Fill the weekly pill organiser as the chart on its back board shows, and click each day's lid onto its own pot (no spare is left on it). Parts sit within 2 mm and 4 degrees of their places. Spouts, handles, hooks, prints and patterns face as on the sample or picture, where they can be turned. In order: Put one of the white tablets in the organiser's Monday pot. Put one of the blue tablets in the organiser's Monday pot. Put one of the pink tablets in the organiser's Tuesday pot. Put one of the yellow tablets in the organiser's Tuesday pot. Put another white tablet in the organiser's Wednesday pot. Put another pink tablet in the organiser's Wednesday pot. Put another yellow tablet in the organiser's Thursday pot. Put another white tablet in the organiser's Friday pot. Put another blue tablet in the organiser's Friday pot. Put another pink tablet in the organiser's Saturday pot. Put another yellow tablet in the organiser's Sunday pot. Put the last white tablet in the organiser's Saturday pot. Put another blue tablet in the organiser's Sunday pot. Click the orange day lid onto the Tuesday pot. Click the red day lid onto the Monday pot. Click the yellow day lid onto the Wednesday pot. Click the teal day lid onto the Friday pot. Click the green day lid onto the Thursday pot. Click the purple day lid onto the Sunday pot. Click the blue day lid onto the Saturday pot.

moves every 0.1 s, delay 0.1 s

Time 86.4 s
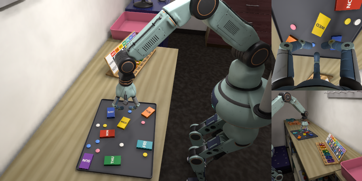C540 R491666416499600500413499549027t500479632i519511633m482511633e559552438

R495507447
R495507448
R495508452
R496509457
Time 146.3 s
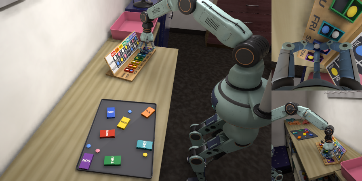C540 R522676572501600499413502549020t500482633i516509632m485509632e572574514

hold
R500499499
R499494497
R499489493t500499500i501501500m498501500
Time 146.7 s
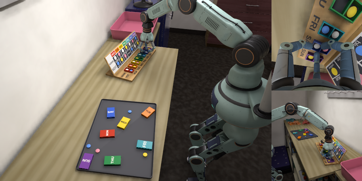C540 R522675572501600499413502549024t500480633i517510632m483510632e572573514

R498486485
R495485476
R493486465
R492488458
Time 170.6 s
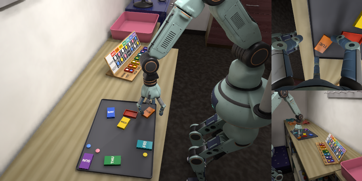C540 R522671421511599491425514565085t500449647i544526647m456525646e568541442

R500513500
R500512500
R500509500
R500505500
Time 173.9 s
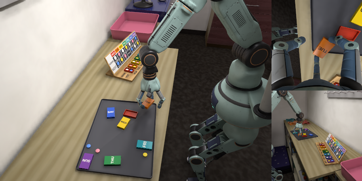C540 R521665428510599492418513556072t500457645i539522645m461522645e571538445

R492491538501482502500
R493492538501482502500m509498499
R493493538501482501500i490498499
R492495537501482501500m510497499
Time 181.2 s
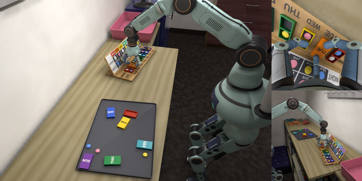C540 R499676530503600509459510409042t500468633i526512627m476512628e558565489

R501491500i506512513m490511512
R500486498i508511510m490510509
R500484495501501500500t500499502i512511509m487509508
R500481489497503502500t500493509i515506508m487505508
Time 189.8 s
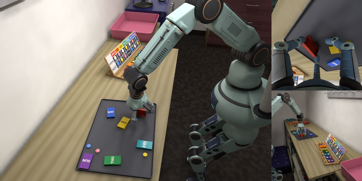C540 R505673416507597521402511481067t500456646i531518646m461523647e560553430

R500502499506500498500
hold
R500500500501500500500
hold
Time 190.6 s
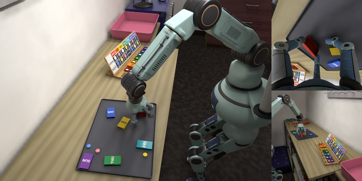C540 R505674415509595529403515483067t500456646i531518646m461523647e559557426

R500503500t500505499m505493499
R500501500t500502500m502498500
Rt500499501i501501501m499501500
Rt500497501i503502501m497502500
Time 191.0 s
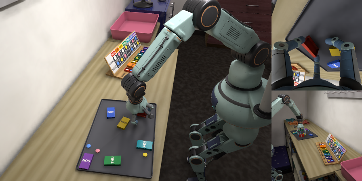C540 R505675415509595529403515483068t500456646i531518646m461524647e558557426

Rt500495501i505503501m495502500
Rt500490500i511506500m491504500
Rt500492500i512506500m494502500
Rt500496500i510505500m497501500
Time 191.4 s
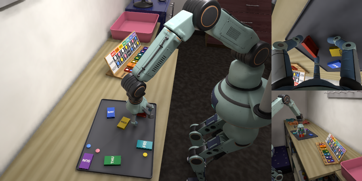C540 R505675415509595529403515483083t500448647i538522647m454527647e558558426

Ri506503500
Ri504502500
R500500500499500500500i504502500
R500499500497500501500i504503500
R500498501494500502500
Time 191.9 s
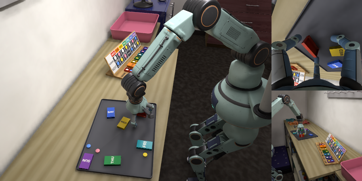C540 R505675415509595529403515482091t500446647i545526647m453527647e558557426

R500497501490500503500i501501500
R500496502487500504500
R501496502485500505500i499499500
R501495502483500505500
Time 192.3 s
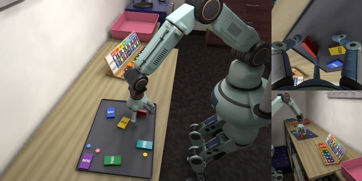C540 R505674415505599515402508481093t500446647i548528647m453527647e561552431

R501495503482500506500
R500496503482500506500
R501496503483500506500
R501496504483500506500
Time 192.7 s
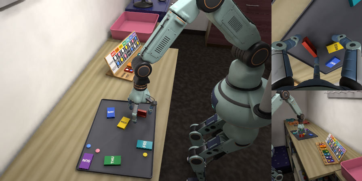C540 R506672416496599489402494481092t500446647i547527647m453527647e564545440

R501496505482500506500
R501497504482499505500
R501497504482499505500
R500498504483500506500
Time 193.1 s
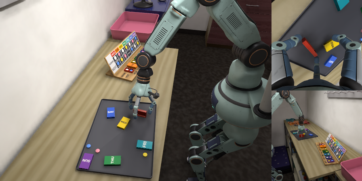C540 R506670417488592464403481484092t500446647i547527647m453527647e566543448

R501498503483500506500
R501498503482500506500
R500499504482500506500
R501500505482499506500
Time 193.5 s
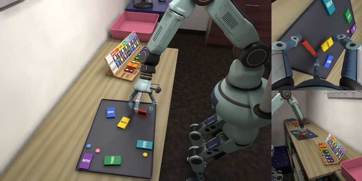C540 R506669418480578441405469491092t500446647i547527647m453527647e564545455

R501500505482499507500
R501500505482500507500
R501501504483500506500
R501502504483500505500
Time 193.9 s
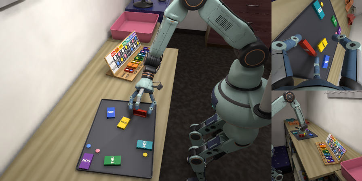C540 R507668419474558423409459500092t500446647i547527647m453527647e558553463

R501502504482500505500
R502503505482500506500
R502502504485500506500
R501502503488500504500
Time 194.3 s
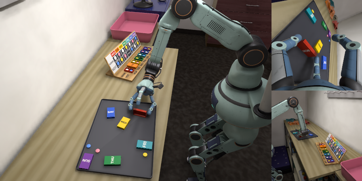C540 R507668421470533411413453512092t500446647i547527647m453527647e552564470

R501502502490500503500
R500501502493500502500
R500501501
hold
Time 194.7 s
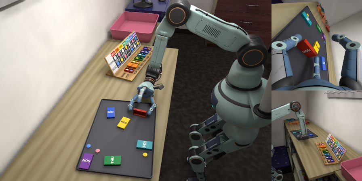C540 R507668422469518407415451519092t500446647i547527647m453527647e549573474

hold
hold
R502501500499499501500
R503502500498499501500t500505500i495497500m505497500
Rt500501500i498499500m502499500
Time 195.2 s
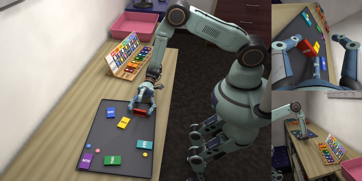C540 R508669422469517406415450519092t500446647i547527647m453527647e548574474

Rt500505499i493496499m508496499
Rt500504500i496498500m504498500
Rt500505500i496498500m504497500
R500501500t500505500i496498499m504498499
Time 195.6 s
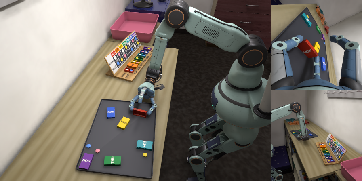C540 R508669422469516406415450519080t500451646i541524646m459524646e548575474

Rt500505499m503498499
Rt500505499i494496499m507496499
Rt500509498i488493498m512492498
Rt500512498i485491497m516489497
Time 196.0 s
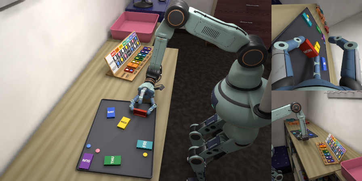C540 R508669422469516406415450519073t500455646i537522645m461523646e548575474

Rt500509499i492496499m510491498
R500498500t500509499i498499499m507489497
R500496499t500507499i504502500m503489497
R500497499503500499500t500506499i505503500m502490498
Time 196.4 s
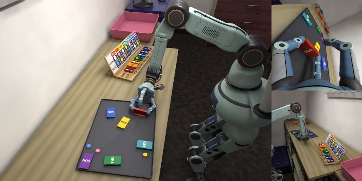C540 R508669422469516406415451519061t500456646i526515644m466525646e548575474

R499498499506500498500t500505500i505503501m501492499
R499498497509500497500t500504500i505503501m502494499
R500498496511500496500t500504500i504502501m502495500
R499498495514500496500t500505499i502501500m504495499
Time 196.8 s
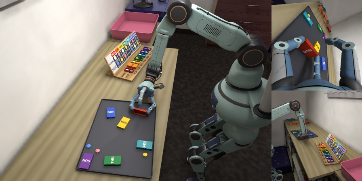C540 R508668421470524408414451515067t500455647i531518644m462523645e550569473

R499498495517500495500t500508499i497498499m508493498
R499498494518500494500m509492498
R499499494518500494500t500507499m507492498
R498500494517500494500t500505499i501501500m504493499
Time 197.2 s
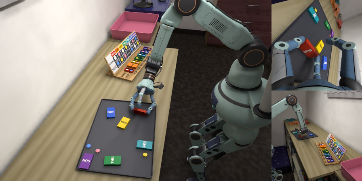C540 R508668419473547416410456504066t500455647i531518644m463523645e556557466

R498500494517500494500t500504500i503502501m503494500
R499501494518500494500i504502501m502495500
R500502494518500494500t500503500m502496500
R499502493518500494500t500506499i499500500m506493499
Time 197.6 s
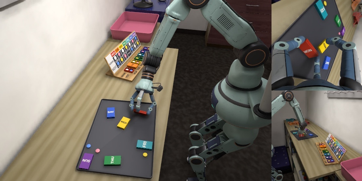C540 R507669417478569432407464494068t500455647i532519644m462523645e561548458

R499503494518500494500i498499500
R499504494518500494500m507493499
R499505494518500495500
R500506494517500495500m506493499
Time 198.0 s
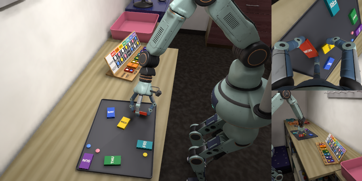C540 R507671415485587453404476485068t500456647i532518644m462523646e564544450

R499506495517500494500
R499507496518500494500
R500507496518500494500
R500507497516500495500
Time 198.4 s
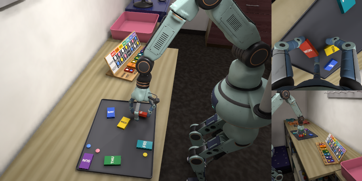C540 R507674413493597477403488480067t500455647i531518644m462523646e564545442

R500506498514501496500
R500504499510501497500
R500503499506500498500
R500502500503500499500
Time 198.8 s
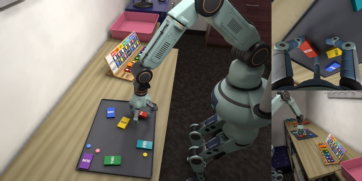C540 R507676413499600497402498479067t500455647i531518644m462523646e562549435

hold
hold
R500502499503500499500
R499504499505500498500t500504499m504494499
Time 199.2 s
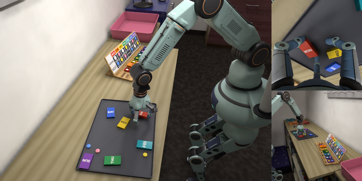C540 R507677413500600500402500479067t500455647i531518644m462523646e562550434

Rt500501500m501498500
R500501500501500500500t500499500i501501501m499501501
Rt500497500i503502502m497502501
R500500500t500495500i505503502m496502501
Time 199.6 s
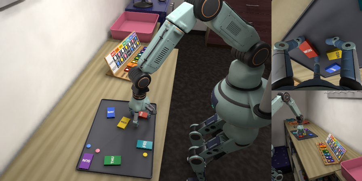C540 R507678413502600504402502479069t500454647i531518645m462524646e561552433

Rt500490500i511506502m491504500
Rt500494500i511506501m493503500
Ri509505500m496501500
Ri506503499
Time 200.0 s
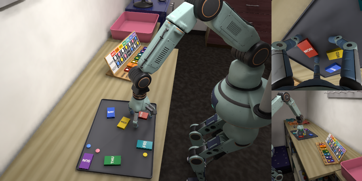C540 R507678413501600505402502479087t500446647i541524647m454527647e561552432

hold
hold
R500497500
R500493500
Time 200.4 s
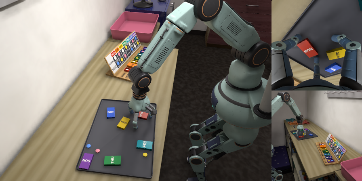C540 R507678413501600505402502479091t500446647i546527646m453527647e561552433

R500491500
R500490500
R501490501499500500500
R501490502497500501500
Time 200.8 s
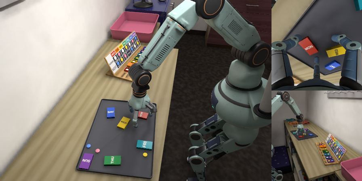C540 R506674413501600505402502479091t500446647i547527646m453527647e562550433

R501491503494500502500
R501493504492499502500i499500500
R501495504491499503500t500505500i494497500m505497500
R501498504492500502500t500503500i498499500m502498500
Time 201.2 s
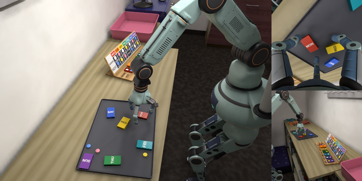C540 R507670414499600496402498478091t500446647i546527646m454527647e565546437

R501500503494500502500t500506500i493496500m507496500
R500502502t500500499i501500500m499500500
R500502501499500500500t500499500m499501500
R500501500499500500500
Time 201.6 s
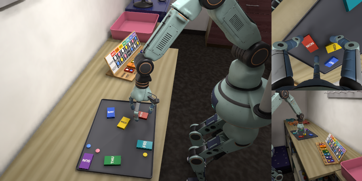C540 R507670415496599488403493479081t500451646i541524646m458524647e566544440

hold
hold
R500507501500499500500
R501514501
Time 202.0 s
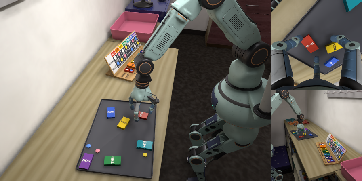C540 R507670415496599487403493479086t500449647i544525646m456526647e566544440

R501515501
R500512501
R500509500
R500505500
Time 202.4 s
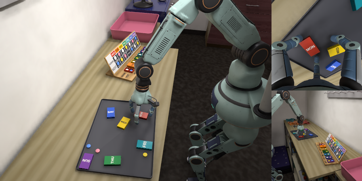C540 R507676415496599487403493478086t500449647i544525646m456526647e563547440

R500502500
hold
Rt500505500i495498500m504497500
hold
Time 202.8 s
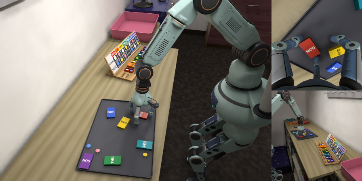C540 R507678415496599487403493478086t500449647i544525646m456526647e562548439

Rt500505500
Rt500505499i496498499m504498499
Ri495497499m506497499
Rt500509499i489493499m512493498
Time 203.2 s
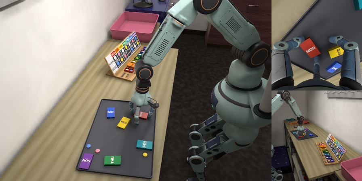C540 R507678415496599487403493478076t500454647i539523646m460523647e562548439

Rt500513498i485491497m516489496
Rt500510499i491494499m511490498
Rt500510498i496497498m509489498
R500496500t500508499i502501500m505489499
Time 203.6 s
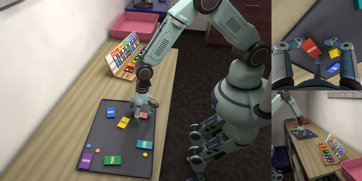C540 R507678415496599487403493478061t500456646i526515644m465525646e562548439

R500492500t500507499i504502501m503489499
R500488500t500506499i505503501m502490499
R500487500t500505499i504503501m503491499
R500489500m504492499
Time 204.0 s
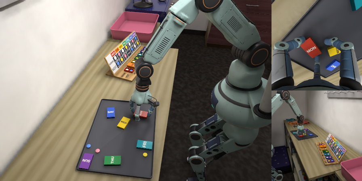C540 R507674415496599487403493478065t500456646i529516645m462524646e564546440

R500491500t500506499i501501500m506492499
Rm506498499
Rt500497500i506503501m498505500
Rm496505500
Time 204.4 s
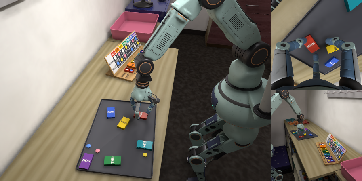C540 R507671415496599487403493478058t500461645i531518645m467516645e566544440

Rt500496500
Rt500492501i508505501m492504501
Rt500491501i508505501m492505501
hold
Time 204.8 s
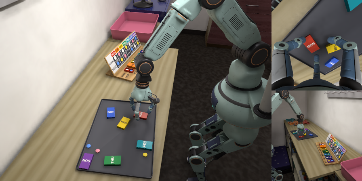C540 R507671415496599487403493478071t500456646i538522646m462522646e566544440

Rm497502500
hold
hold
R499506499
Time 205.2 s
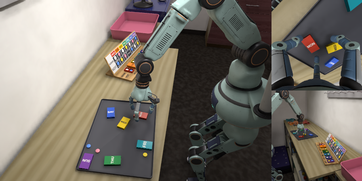C540 R507671415496599487403493478085t500449646i544525647m456525646e566544440

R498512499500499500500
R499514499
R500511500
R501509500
